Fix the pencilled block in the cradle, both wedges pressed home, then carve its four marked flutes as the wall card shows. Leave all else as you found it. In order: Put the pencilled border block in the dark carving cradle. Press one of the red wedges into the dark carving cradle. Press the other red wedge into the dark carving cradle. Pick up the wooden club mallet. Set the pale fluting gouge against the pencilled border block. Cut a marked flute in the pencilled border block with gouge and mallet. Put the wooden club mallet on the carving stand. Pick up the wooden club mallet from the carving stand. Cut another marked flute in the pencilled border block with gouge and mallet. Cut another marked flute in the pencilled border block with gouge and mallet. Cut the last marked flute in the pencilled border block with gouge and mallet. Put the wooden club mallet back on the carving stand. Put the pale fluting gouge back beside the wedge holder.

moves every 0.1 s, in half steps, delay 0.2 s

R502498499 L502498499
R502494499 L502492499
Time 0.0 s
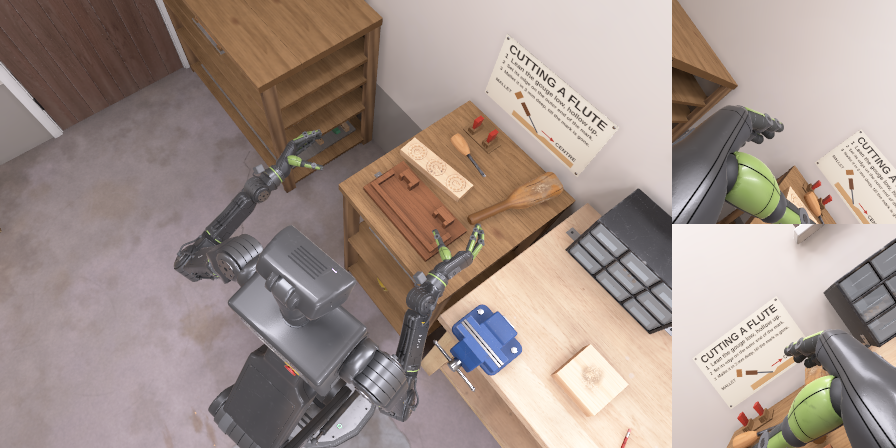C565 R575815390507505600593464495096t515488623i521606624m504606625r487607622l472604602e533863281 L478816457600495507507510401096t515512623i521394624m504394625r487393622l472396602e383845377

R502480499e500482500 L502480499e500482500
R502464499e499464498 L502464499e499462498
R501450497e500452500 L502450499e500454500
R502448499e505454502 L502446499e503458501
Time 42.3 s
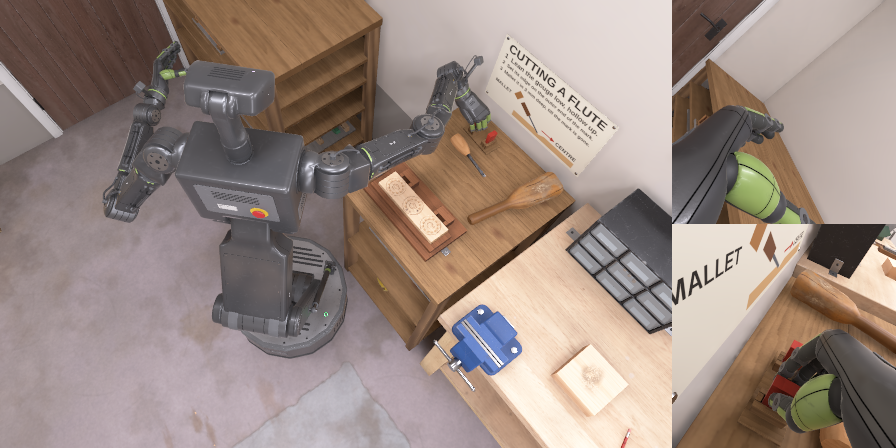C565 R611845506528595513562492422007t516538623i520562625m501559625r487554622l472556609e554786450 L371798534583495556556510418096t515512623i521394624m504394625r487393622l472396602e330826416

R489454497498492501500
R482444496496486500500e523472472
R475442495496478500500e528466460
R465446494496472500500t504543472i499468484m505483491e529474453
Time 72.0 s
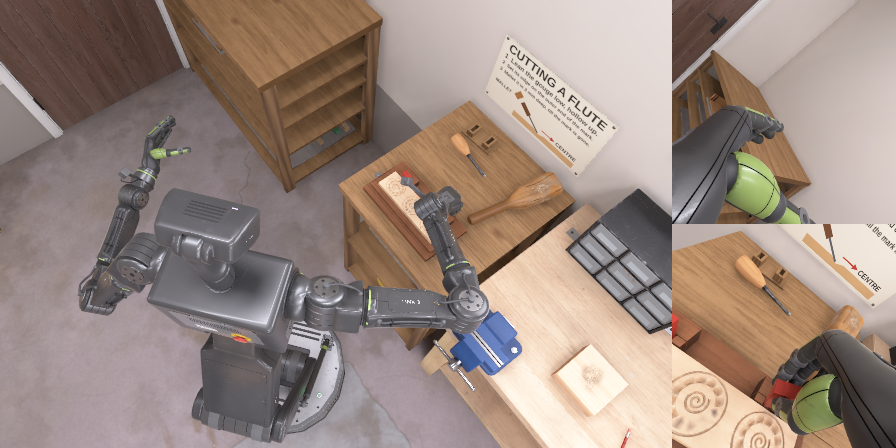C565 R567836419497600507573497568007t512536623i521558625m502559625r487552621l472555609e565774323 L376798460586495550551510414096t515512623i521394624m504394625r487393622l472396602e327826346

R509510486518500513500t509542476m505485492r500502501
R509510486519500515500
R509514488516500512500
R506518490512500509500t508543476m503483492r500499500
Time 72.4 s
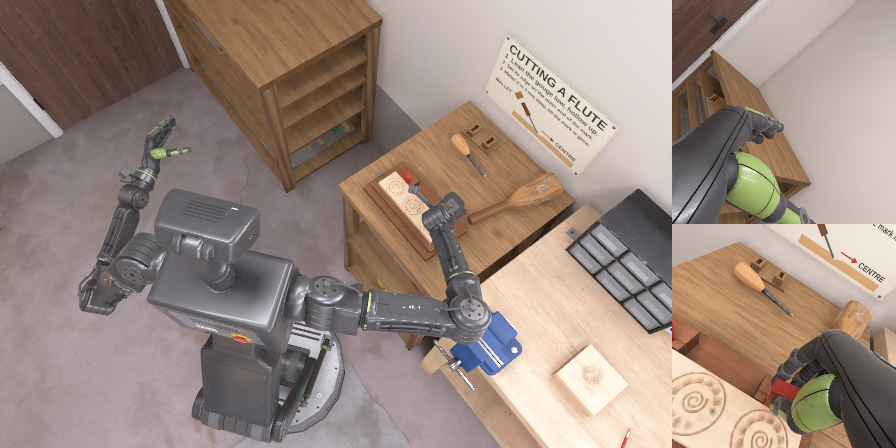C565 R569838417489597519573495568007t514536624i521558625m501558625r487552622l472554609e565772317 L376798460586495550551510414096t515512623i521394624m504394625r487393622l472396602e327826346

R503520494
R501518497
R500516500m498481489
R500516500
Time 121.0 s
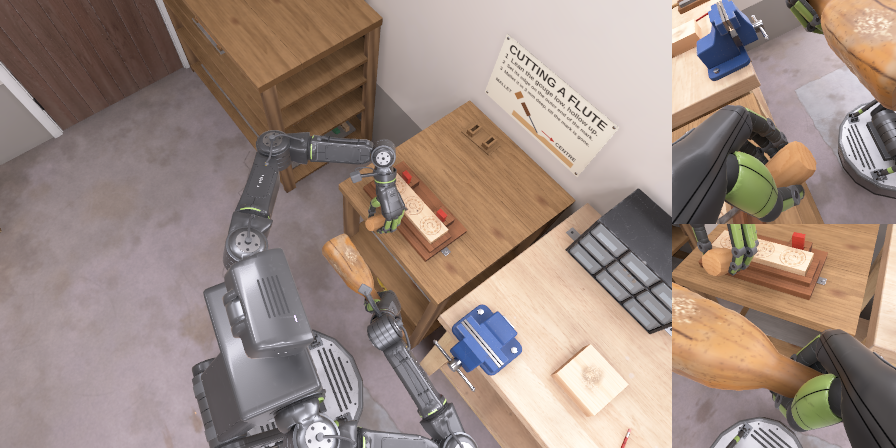C565 R512825342449583523573527562000t515544621i521550625m505541620r489544618l473550608e555793248 L520827401469595489445492583033t515477624i520429625m504430625r487433621l472433609e450779433

R519514515504514498500 L498508496
R516510512504514500500 L498506496
R510504506504510500500
R504500500 L498498496
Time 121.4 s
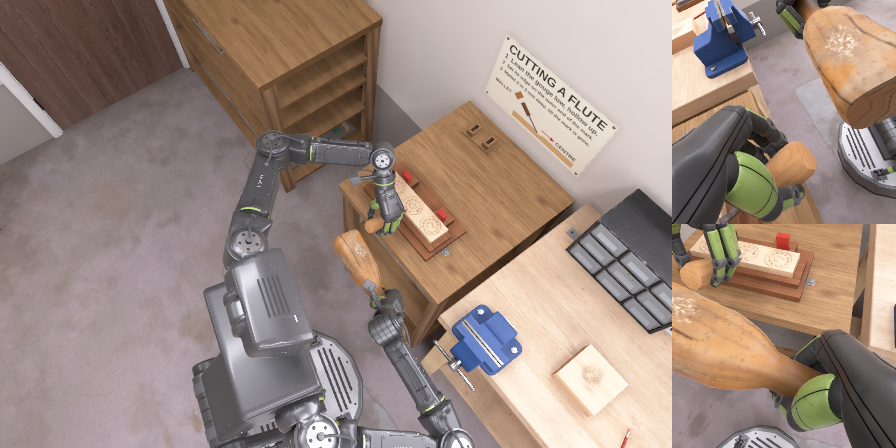C565 R516829346453584528579526555000t515544621i521550625m505541620r489544618l473550608e554796250 L520830401469595489445492583033t515477624i520429625m504430625r487433622l472433609e449780433

R501496497
hold
hold
R472474474511476503500
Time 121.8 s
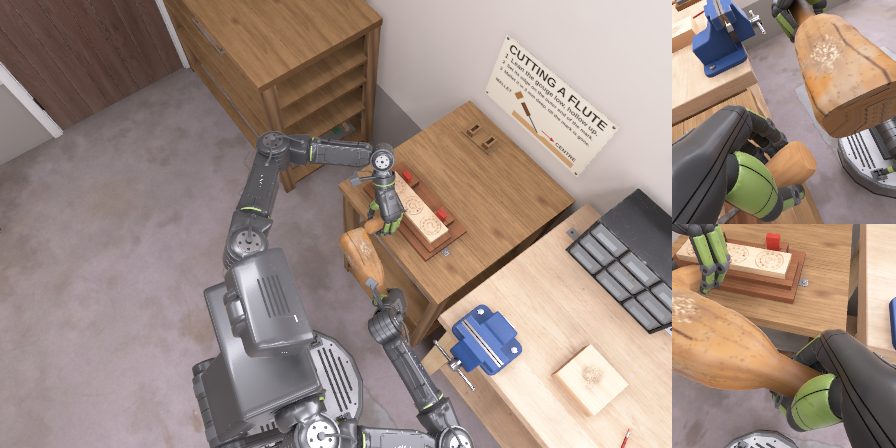C565 R518830347455584530582525552000t515544621i521550625m505541620r489544618l473550608e554798251 L520831401469595489445492583033t515477624i520429625m504430625r488433621l472433609e449780433

R450458454516456505500
R459466461515464503500
R490488490507492501500 L498496496
R526514536495528498500e500504550
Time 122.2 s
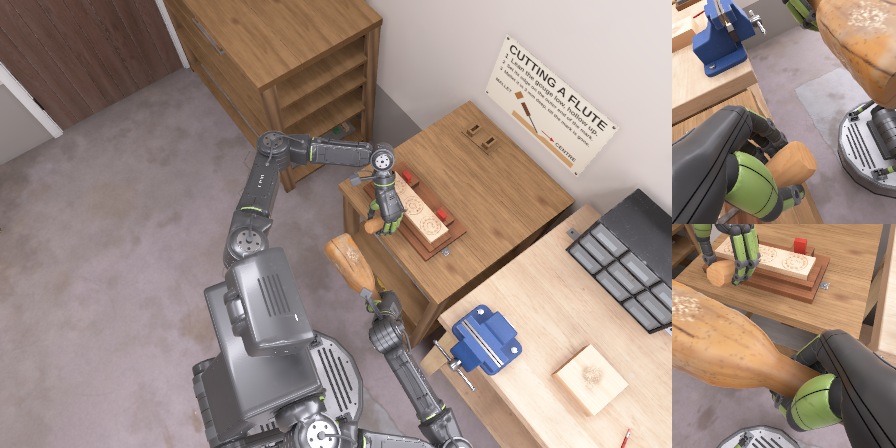C565 R511825341448582526570523568000t515544621i521550625m505541620r489544618l473550608e554796245 L520831401469595489445492583033t515477624i520429625m504430625r488433621l472433609e449780433

R556534574486556496500
R570542592483568493500
R556536574486558494500
R500492496504502500500t505533481
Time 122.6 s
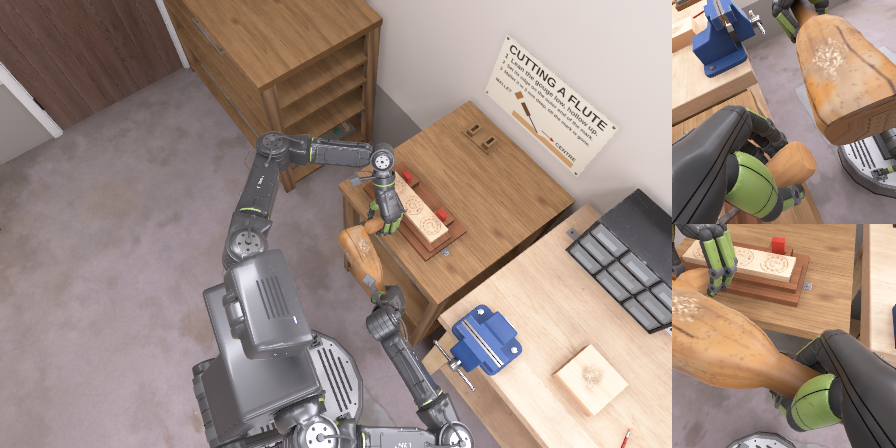C565 R519831351458585531585525547000t515544621i521550625m505541620r489544618l473550608e554797254 L520831401469595489445492583033t515478624i520429625m504430625r488433622l472433609e450780433

R449452409520448507500t506535480i496468477m500497498e514480390
R434444390524438510500t508540473i497475485l500499500
R449456426520454507500i497473484
R474478469511478503500t507539474
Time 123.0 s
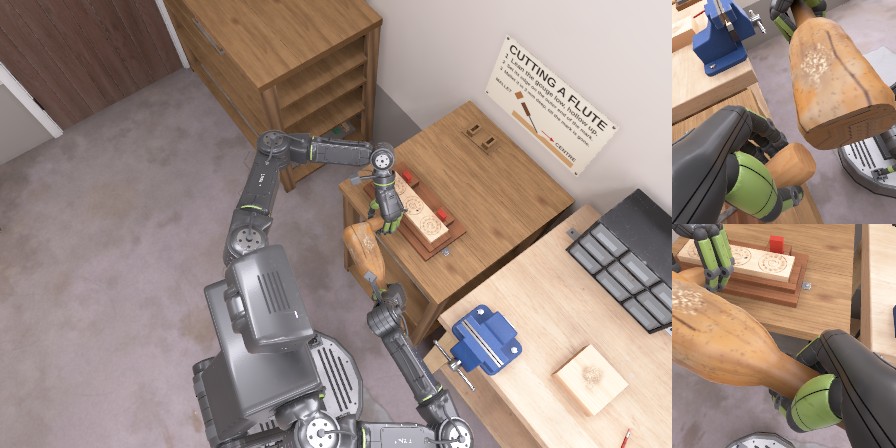C565 R516829347453584528578524557000t515543621i521548624m505540620r489544618l473550608e554797254 L520831401469595489445492583033t514478624i520430625m504430625r488433622l472433609e450780433

Ri497471482 Lt505458483i500524492
R499494503
R500494500502500504500
hold
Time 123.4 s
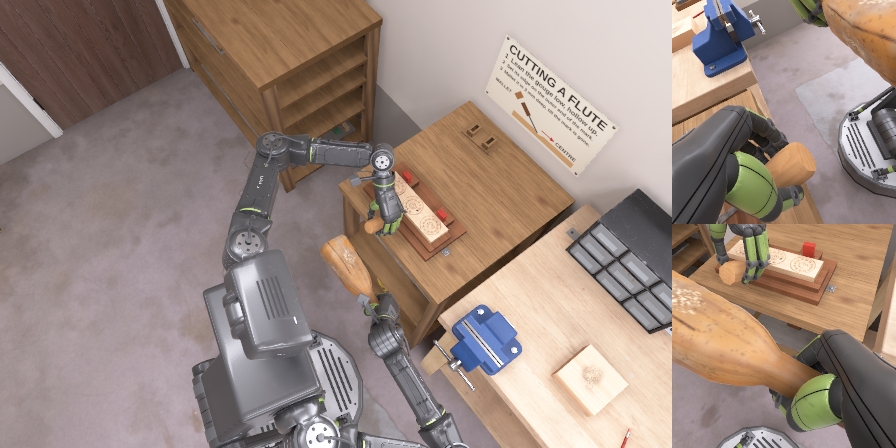C565 R510825341448582526569522569000t515544620i521549625m505540620r489544618l473550608e554795243 L520831401469595489445492583033t514478624i521430625m504430625r488433622l472433609e449780433

hold
R499494494
hold
R499498498506496499500
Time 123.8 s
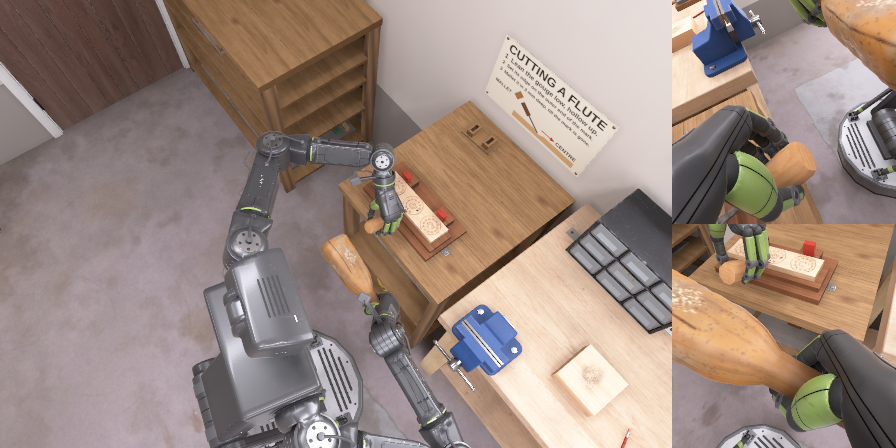C565 R510825341448581525568523569000t515544620i521549625m505541620r489544618l473550608e554795243 L520831401469595489445492583033t515478624i521430625m504431625r488433622l472433609e449780433

R495502498512490496500t507537475 L496498497
R504512512509498495500 L495496496
R532526546497530495500
R561540579487558493500i497470482
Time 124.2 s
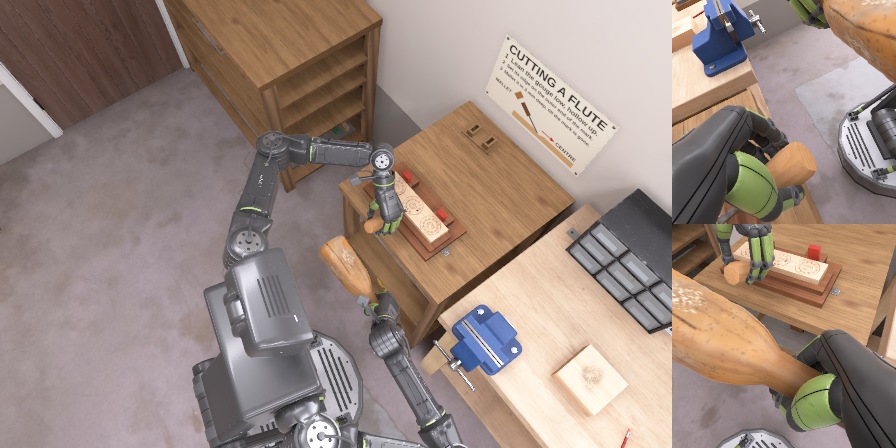C565 R510826341449582526566519573000t515544620i521549625m505540620r489544618l473550608e553796242 L519831401469595489445492583033t515478624i521430625m504431625r488433622l472433609e449780433

R570542592483570493500e486520626
R541522555491544496500
R478476467511480503500 Lt506458482
R435446396523436508500t507538475l501499500
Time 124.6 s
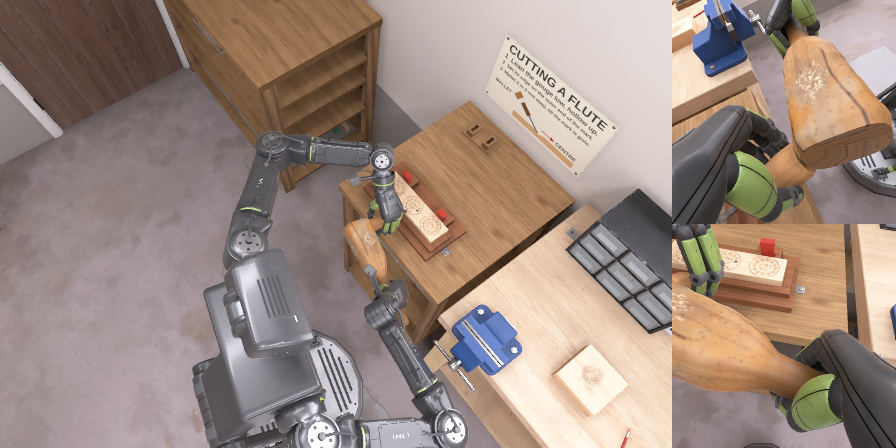C565 R522835358463587533588521542000t515544620i521549625m505540620r489544618l472551608e552801260 L520831402470595489445492583033t513478624i521430625m504430625r488433622l472433609e449780433

R433446400523438508500m500495497
R455462442518460504500i496469481e500478436
R482484480509484504500
Ri496469481
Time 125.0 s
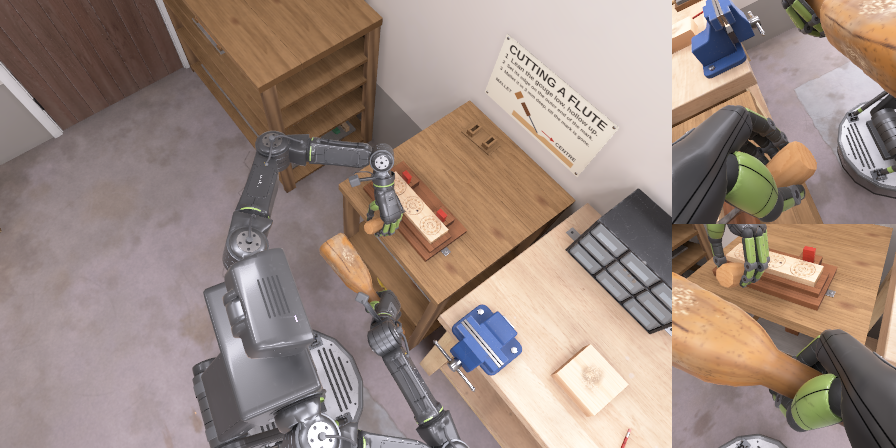C565 R511827341450583527567517572000t515545620i521550625m505540620r489544618l473550608e553798244 L519830400469595489445492583033t516478624i521430625m504431625r488434621l472433609e449780433

hold
Rt506537476
hold
hold
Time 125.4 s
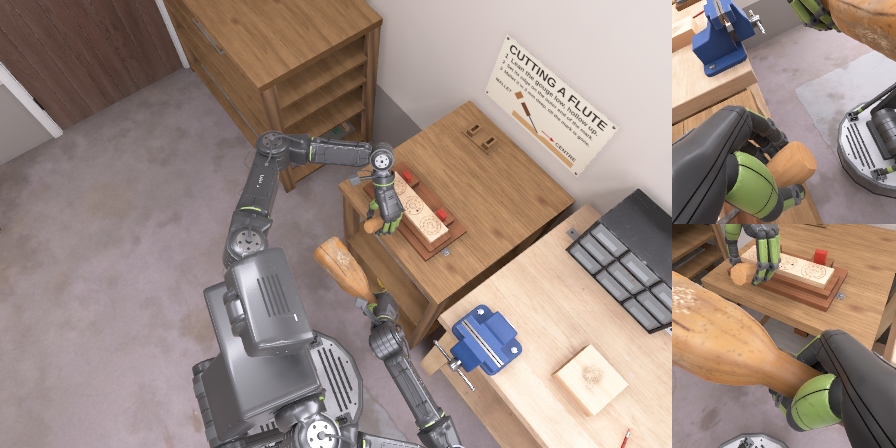C565 R510826341449582526564517575000t515545620i521549625m505540620r489544618l473550608e553796241 L519831402469594489445492583033t516478624i521430625m504431625r488434621l472433609e449780433

R499496494 L497496495
R499496494 L497496495
hold
hold
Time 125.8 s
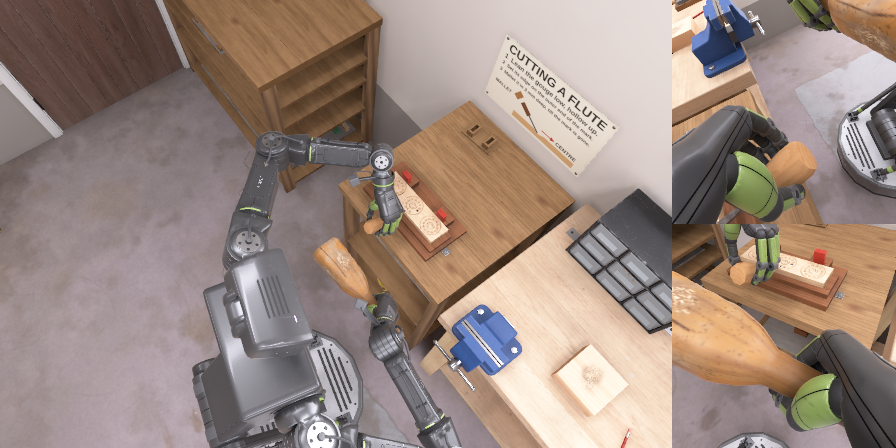C565 R509826340449582526564517575000t515545620i521549625m505540620r489544618l473550608e553796241 L519831401469595489445492583033t516478624i521430625m504431625r488434621l472433609e449780433

L501492497
L503490496
L504492495
L504496498
L502500499
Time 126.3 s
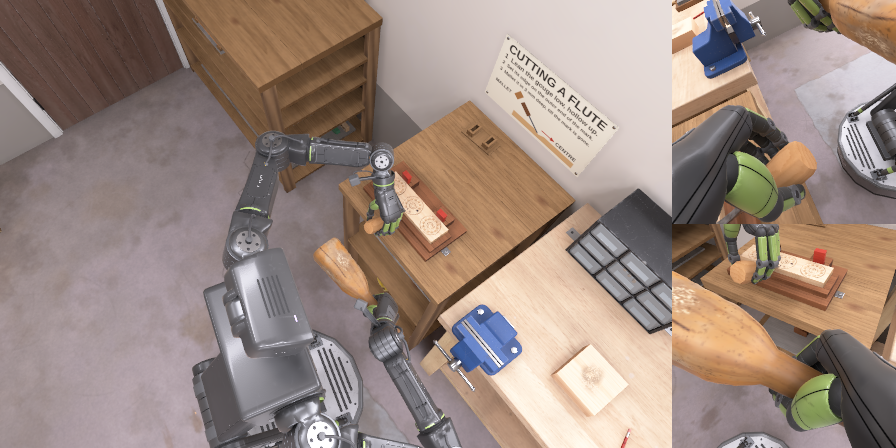C565 R509826340449582526564517575000t515545620i521549625m505540620r489544618l473550608e553796240 L519830401469595489445492583033t516478624i521430625m504431625r488434621l472433609e449780433

L499502498
L498502496
hold
hold
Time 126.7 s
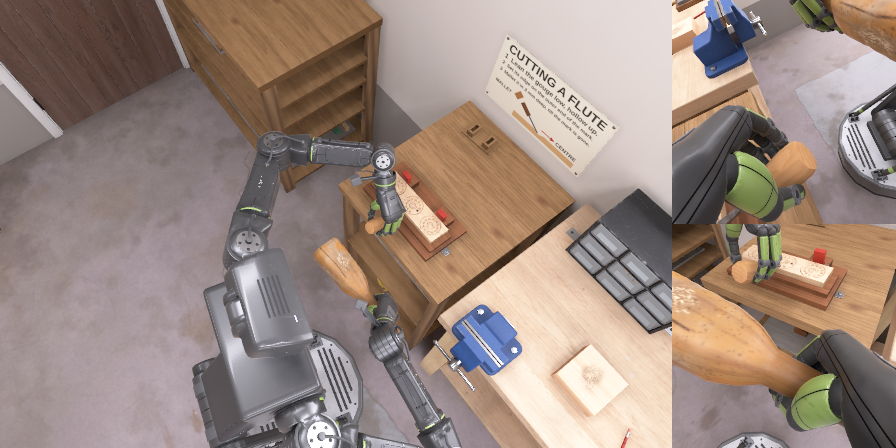C565 R509826340449582526564517575000t515545620i521549625m505540620r489544618l473550608e553796240 L520830401469595489445492583033t516478624i521430625m504431625r488434621l472433609e450780433

hold
Rt506536477i496468480
hold
L500498500
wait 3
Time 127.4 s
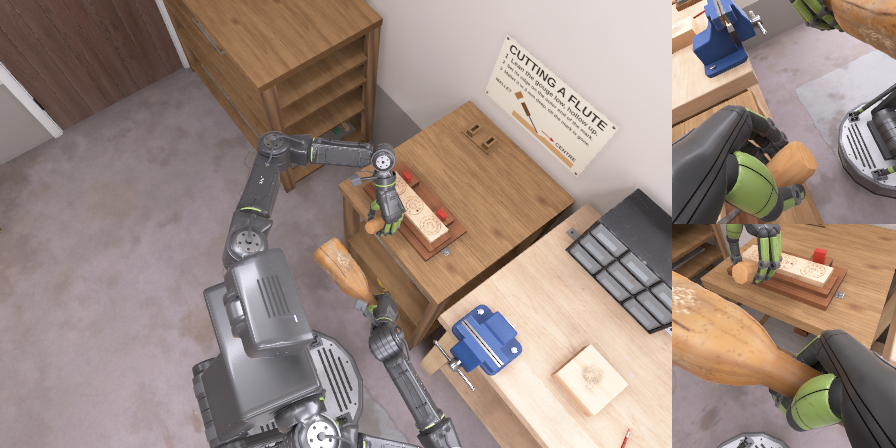C565 R509826340449582526564517575000t515545620i521549625m505540620r489544618l473550608e553796240 L520831401469595489445492583033t516478624i521430625m504431625r488434621l472433609e450780433

R512494493497500504500 L500498496
R528498496493506504500 L500500496
R548516531487532500500 L500500496
R559534568484556495500
R564542588483568493500
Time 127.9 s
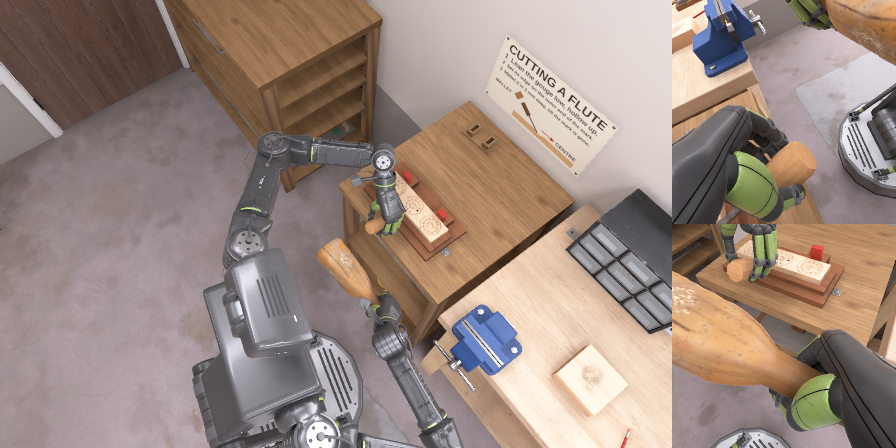C565 R512827340448582523565520573000t515545620i521549625m505540620r489544618l473550608e554795240 L520831401469595489445492583033t516478624i521430625m504431625r488434621l472433609e450780433

R551534577486558494500e488512609
R493488492505496502500e501492493
R445448407523442508500l501498499e510476379
R437444391525436509500l500499500
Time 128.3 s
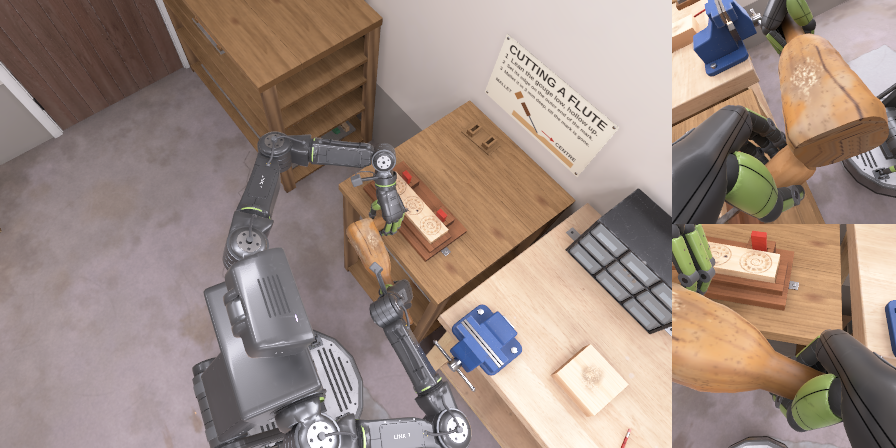C565 R524835356462588529588525540000t515544621i521548625m505540620r489544618l473551609e553798262 L521831402470595489445492583033t514478624i521430625m504431625r488433622l472433609e450780433

R454458432519456506500i496467479
R481480474509480504500
Rl501499500
R500496504
